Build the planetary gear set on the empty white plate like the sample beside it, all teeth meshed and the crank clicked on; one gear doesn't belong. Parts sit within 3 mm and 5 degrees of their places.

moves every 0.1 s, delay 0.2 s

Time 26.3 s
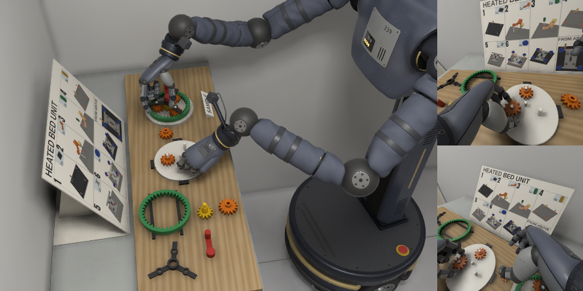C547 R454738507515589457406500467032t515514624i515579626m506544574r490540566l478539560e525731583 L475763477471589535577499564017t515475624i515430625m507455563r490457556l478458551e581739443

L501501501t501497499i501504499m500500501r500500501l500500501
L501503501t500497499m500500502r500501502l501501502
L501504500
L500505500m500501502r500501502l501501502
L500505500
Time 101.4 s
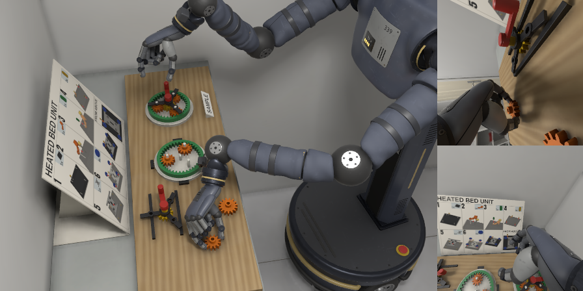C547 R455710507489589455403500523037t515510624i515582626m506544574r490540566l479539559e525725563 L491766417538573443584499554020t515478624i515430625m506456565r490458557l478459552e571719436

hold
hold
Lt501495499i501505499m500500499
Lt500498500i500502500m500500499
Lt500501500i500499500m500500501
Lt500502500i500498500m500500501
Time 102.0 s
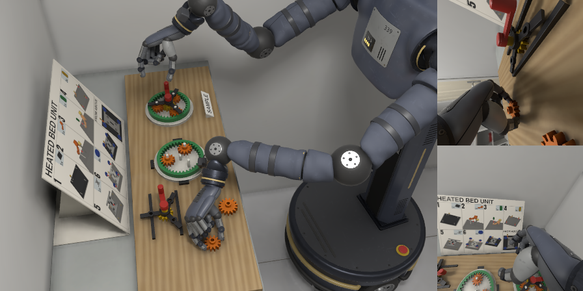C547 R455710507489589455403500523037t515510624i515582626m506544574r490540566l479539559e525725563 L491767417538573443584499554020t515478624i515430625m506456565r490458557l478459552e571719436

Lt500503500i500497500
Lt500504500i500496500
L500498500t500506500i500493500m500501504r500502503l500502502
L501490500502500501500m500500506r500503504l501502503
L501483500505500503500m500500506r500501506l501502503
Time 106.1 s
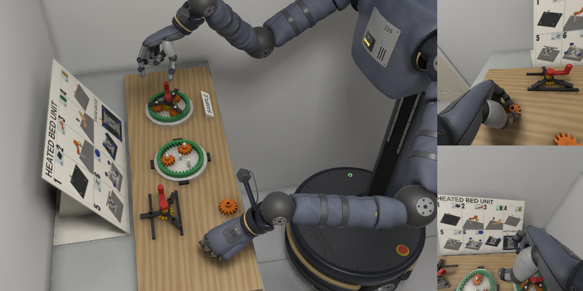C547 R455710507489589455403500523037t515510624i515582626m506544574r490540566l479539559e525725563 L492765415474589538583500556005t515466625i515436625m506457574r490459566l479461560e605730416

Lt501493497i501507498m500500498r500500498l500500499
Lt501488495i502512496m500500497r500500497l500500497
Lt501487495i502513496
Lm500500497r500500497
Lt501488496m500500497r500500497l501499498
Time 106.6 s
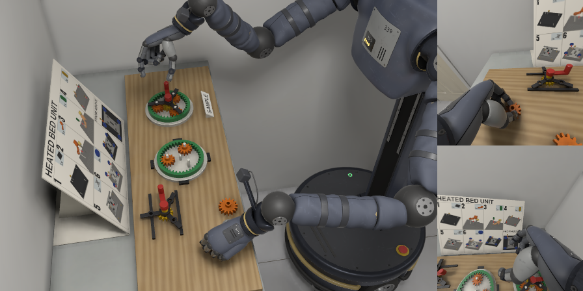C547 R455710507489589455403500523037t515510624i515582626m506544574r490540566l479539559e525725563 L492764415474589538583500556002t515464624i515437625m506457573r490459565l479461559e605730416

Li502514496m500500497l501499498
L500499502500499500500m500500497r500500497l501499498
L497493513m500500497r500500497l500500498
L493486527500498500500
L490484538500498500500m500500497r500499497l500500498
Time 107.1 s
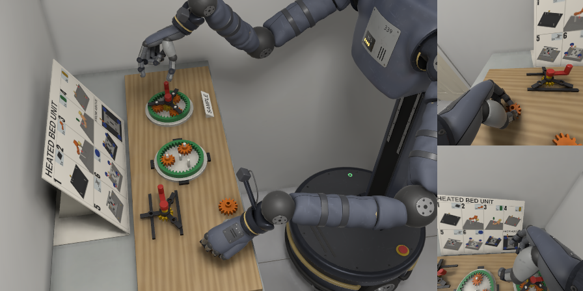C547 R455710507489589455403500523037t515510624i515582626m506544574r490540566l479539559e525725563 L492764416474589537582500557002t516464624i515437626m506456568r490459560l479460555e605730416

L490486544500497500500
L489488547500497500500
L488489547500497500500m500499498r499499499l500499499e479503515
L488490547500497500500
L488491547500497500500
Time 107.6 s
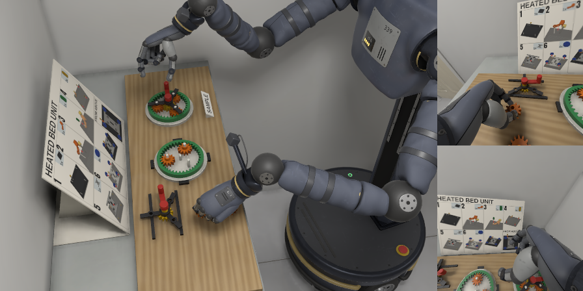C547 R455710507489589455403500523037t515510624i515582626m506544574r490540566l479539559e525725563 L486757438472589536579500561002t516464624i515437626m507456565r491459557l479460552e598732421

L488492547500497500500m500499499r500499499l500499499
L488492547500497500500
L489495547
L490497545500498500500
L492500536500497500500
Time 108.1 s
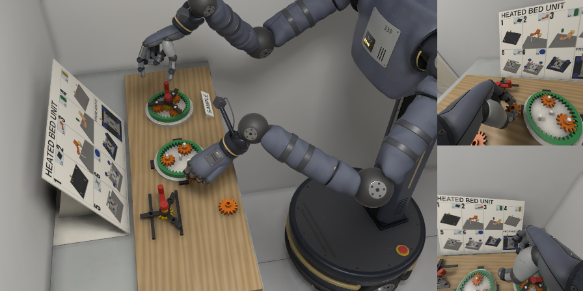C547 R455710507489589455403500523037t515510624i515582626m506544574r490540566l479539559e525725563 L479752463470589535576500565003t516464624i515437626m507455563r490457556l478458551e586734432

L494503525e489499515
L497504512
L499501503
Lt500489496
hold
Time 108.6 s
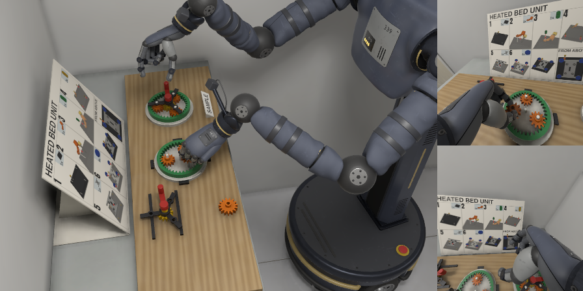C547 R455710507489589455403500523037t515510624i515582626m506544574r490540566l479539559e525725563 L475753477469589534574500567003t516464624i515437626m507455563r490457556l478458551e578735442

hold
L501501500500500502500
L502502499500501505500
L502504499
L500505500
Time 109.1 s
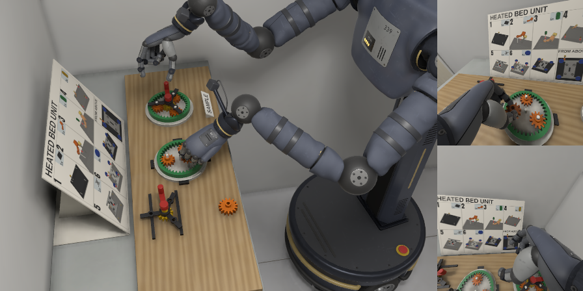C547 R454710507489589455403500523037t515510624i515582626m506544574r490540566l479539559e525725563 L475753477467588534574502567003t516464624i515438626m507455563r490457556l478458551e579735442

L499505501
L500506501
L501506500
L501506500
L500505500
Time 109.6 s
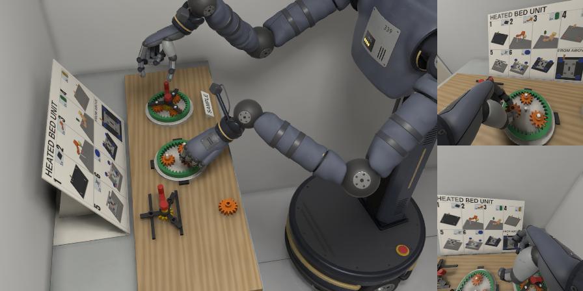C547 R454710507489589455403500523037t515510624i515582626m506544574r490540566l479539559e525725563 L476756477466588534575503567003t516464624i515438626m507455563r490457556l478458551e581737442

L500506500
L500506500
L500505500
L500505500
L500506500
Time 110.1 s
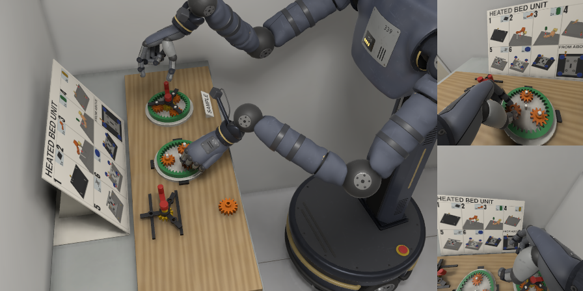C547 R455710507489589455403500523037t515510624i515582626m506544574r490540566l479539559e525725563 L476759477466587534575503567003t516464624i515438626m507455563r490457556l478458551e582738442

L500506500
L500505500
L500503500
hold
hold
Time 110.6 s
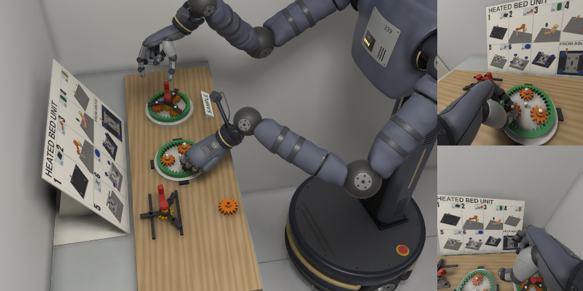C547 R455710507489589455403500523037t515510624i515582626m506544574r490540566l479539559e525725563 L475762477466587534575503567003t515464624i515438626m507455563r490457556l478458551e582739443

Lt500494499i501507498
L501500500500499500500t500501500i500501500
Lt500502500i500498500
L500497500t500503500i500497500
L500483500t500504500i500496500
L499469497t500501500i499500500m500500501
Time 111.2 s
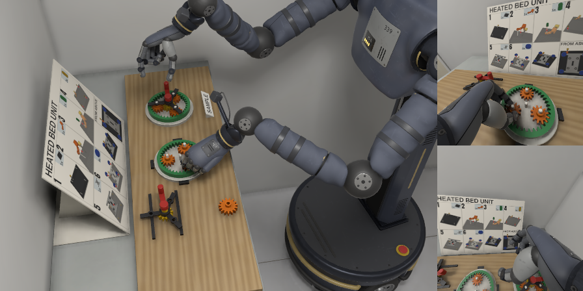C547 R455710507489589455403500523037t515510624i515582626m506544574r490540566l479539559e525725563 L476762477465587534574503567006t516466624i515436626m507455563r490457556l478458551e582740443

L494469481500499499500t500509500i500493500m500499503r500502503l500500503e491483489
L487476464500498498500t500511500i500493500m500502507r500502506l501502505e492480484
L484485453500497498500m500502508r500501505l501503505
L484491451500497498500m500500506r500500503l501502504
L484494451500496499500m500500505r500500502l500500502
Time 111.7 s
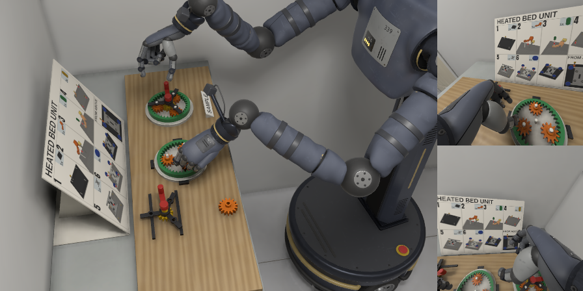C547 R455710507489589455403500523037t515510624i515582626m506544574r490540566l479539559e525725563 L472749466466588533573502569019t515476624i515429626m507456567r490459560l478459555e579733439

L485497453500496499500r500500502l500500502
L488503463500497499500r500500502l500500502
L491507475500498499500r500500502
L495505488r500500502
L499501496r500500502l500500501
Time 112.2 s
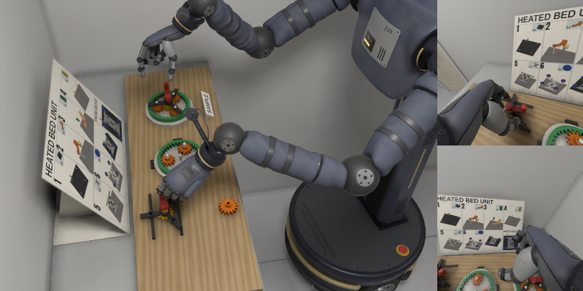C547 R455710507489589455403500523037t515510624i515582626m506544574r490540566l479539559e525725563 L465749443467589532568500573023t515479624i515427626m507456574r490459564l479461558e576726434

hold
hold
L495505495
L490510490499500500500
L492514492
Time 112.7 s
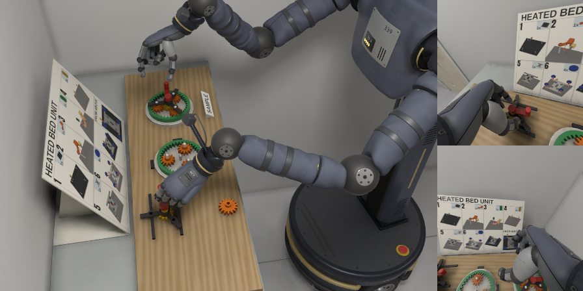C547 R455710507489589455403500523037t515510624i515582626m506544574r490540566l479539559e525725563 L464749440467589531568500573023t515479624i515427626m507456574r490459566l478461560e576725434

L497516497t500496500i500506499
L500515500t500495500
L501511500i500506500
Lt500496500i500504500
L500502501t500496500i500504500
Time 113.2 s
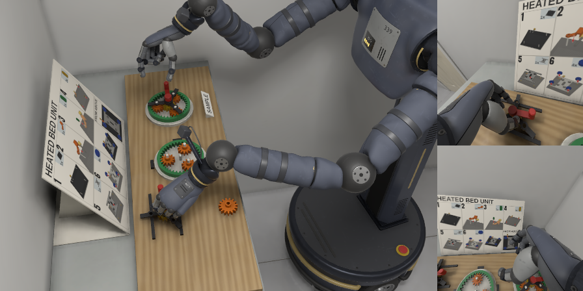C547 R455710507489589455403500523037t515510624i515582626m506544574r490540566l479539559e525725563 L461757438467589531568500573017t515476624i515432625m507456574r490459566l478461560e574726437

Li500505500
Lt499496500i500505500
Lt499496500i500505500
Lt499500500i500501500
Lt501493498i501508497r500500499l501500499
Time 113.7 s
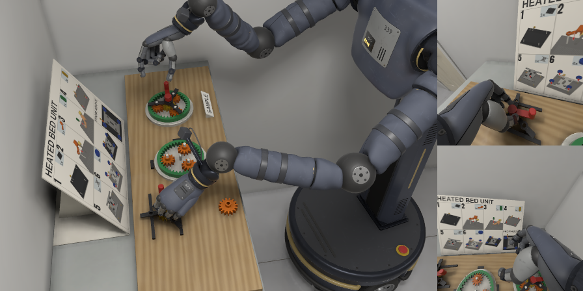C547 R455710507489589455403500523037t515510624i515582626m506544574r490540566l479539559e525725563 L461758438467589531568500573010t515471624i515437626m507456574r490459566l478461560e575726437

Lt502486496i503515495m500500497r500500497l501500497
Lt502480493i503520492
Li503518493m500500497r500500497
Li503518493m500500497r500500497l500500498
Lt502481494i503519493m500500497l500500498
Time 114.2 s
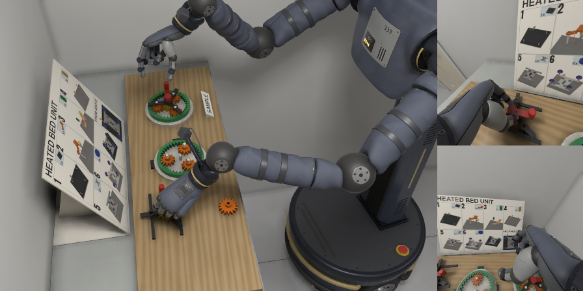C547 R455710507489589455403500523037t515510624i515582626m506544574r490540566l479539559e525725563 L461758438467589531568500573007t515470624i515439625m507456571r490459563l479461557e575726437

Lm500500497r500500497l501499498
Lm500500497r500500497l501499498
hold
L500498500m500500497r500499497l500500498
L500491500
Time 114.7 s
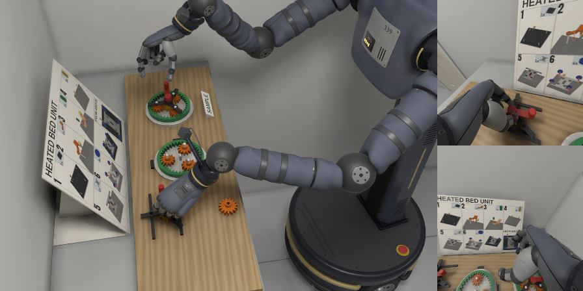C547 R455710507489589455403500523037t515510624i515582626m506544574r490540566l479539559e525725563 L461758438467589531568500573007t515470624i515439625m507456567r490459559l479460554e575726437

L501483502m500500497l500500498e499493495
L502478511e499493496
L504476521m500499498r499499499l500499499
L506480532
L507485540
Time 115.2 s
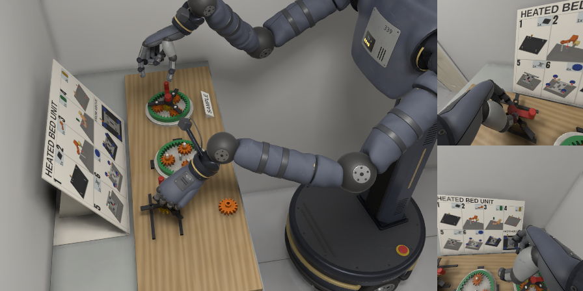C547 R455710507489589455403500523037t515510624i515582626m506544574r490540566l479539559e525725563 L462751441466589531568500573007t515470624i515439625m507456563r490459557l479460552e574724436

L507490544
L507492544
L507495544
L508498544e494504515
L508501542
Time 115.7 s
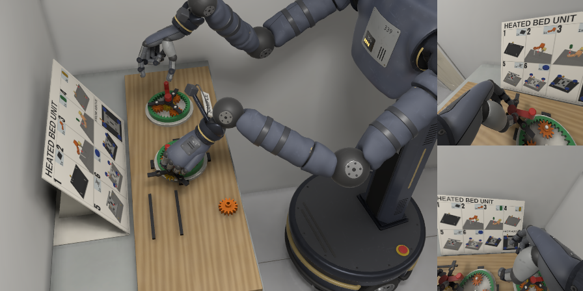C547 R455710507489589455403500523037t515510624i515582626m506544574r490540566l479539559e525725563 L465744463466589530568501573008t515470624i515439625m507455563r490458556l478459551e572726441

L507502538
L505505528
L503507518
L501505509
hold
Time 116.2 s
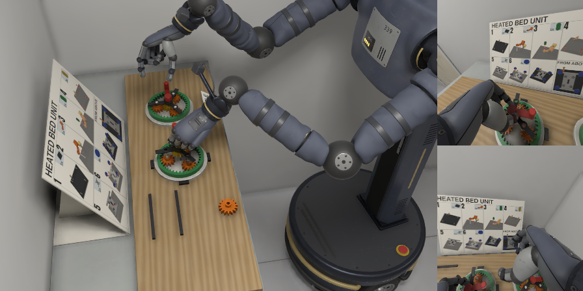C547 R455710507489589455403500523037t515510624i515582626m506544574r490540566l479539559e525725563 L468745482467589530568501573008t515470624i515439625m507455563r490458556l478459551e570729449

hold
hold
hold
L500501500
L500502501
L500504501
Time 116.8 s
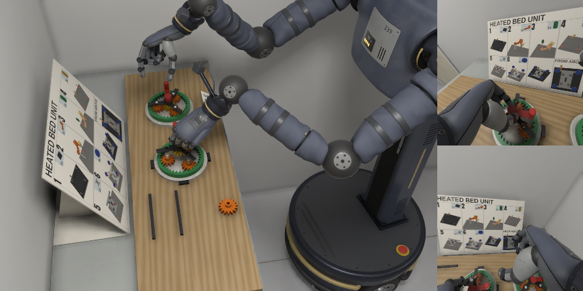C547 R455710507489589455403500523037t515510624i515582626m506544574r490540566l479539559e525725563 L468746483467589531568500573008t515470624i515439625m507455563r490458556l478459551e569730450

L500505500
L500505500
L500505500
L501505500
L501505500
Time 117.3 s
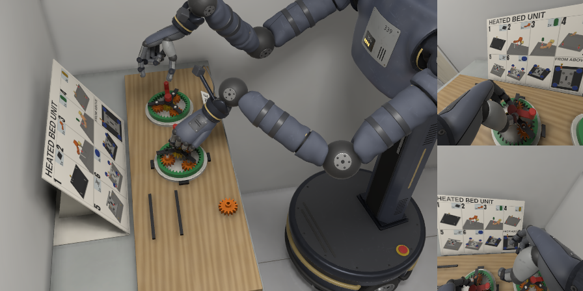C547 R455710507489589455403500523037t515510624i515582626m506544574r490540566l479539559e525725563 L468749484467589531568500573008t515470624i515439625m507455563r490458556l478459551e570731451

L500505500
L500505500
L500505500
L500505500
L500505500
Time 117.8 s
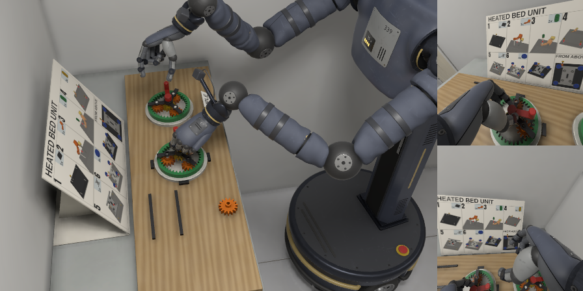C547 R455710507489589455403500523037t515510624i515582626m506544574r490540566l479539559e525725563 L468751484467589531568500573008t515470624i515439625m507455563r490458556l478459551e571732451

L500505500
L500505500
L500505500
L500505500
hold
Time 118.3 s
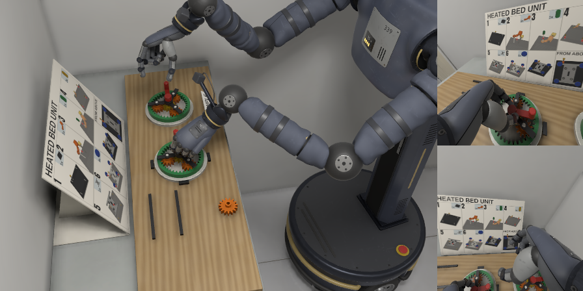C547 R455710507489589455403500523037t515510624i515582626m506544574r490540566l479539559e525725563 L468754484467589531568500573008t516470624i515439625m507455563r490458556l478459551e571733451

L501501500
hold
hold
L500500500
Lt501490497i501509497
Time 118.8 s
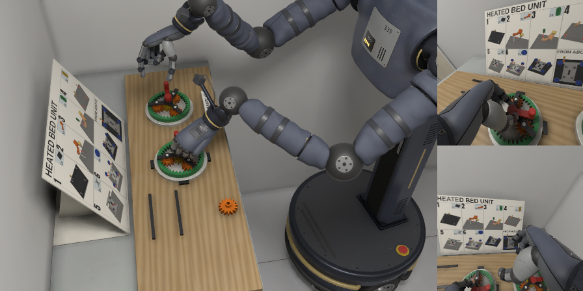C547 R455710507489589455403500523037t515510624i515582626m506544574r490540566l479539559e525725563 L468756484467589531568500573008t515470624i515439625m507455563r490458556l478459551e572734452

L500500500500499500500t499500500i500501500
Lt500502500i500499500
L500500500500500500500t500503500i500498500
L500500500500501500500t500503500i500497500
Lt500507500i500491500m500500502r500501502l500501502
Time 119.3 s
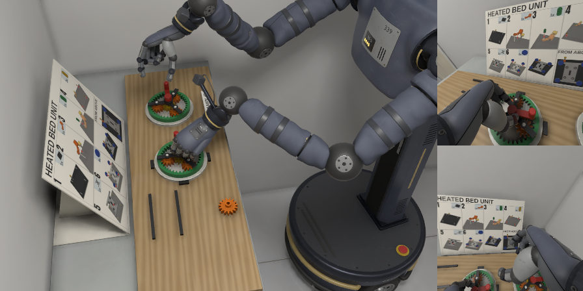C547 R455710507489589455403500523037t515510624i515582626m506544574r490540566l479539559e525725563 L468756483466589530567500574011t515472624i515437625m507455563r490458556l478459551e572734452

L504494495t500505500m500503504r500503503l501503503
L511484487m499502507r500501506l500502505e505497484
L518477478t500505500i500494500m499502508r500501504l500501503e509496475
L524475471t500511500i500488500r500500503l500500502
L528476466500500499500t500511500m500499505r500500502l501500502
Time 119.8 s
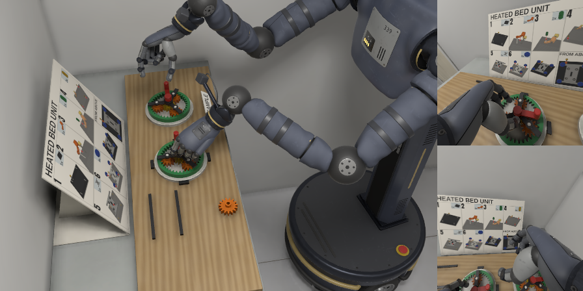C547 R454710507489589455403500523037t515510624i515582626m506544574r490540566l479539559e525725563 L471751480466589530568501573020t515478624i515428625m506457568r490460561l478461555e573733449

L529478465r500500502
L529480465r500500502
L529483464499500499500r500500502l500500502e524495470
L526488468r500500502e523495473
L520495476r500500502
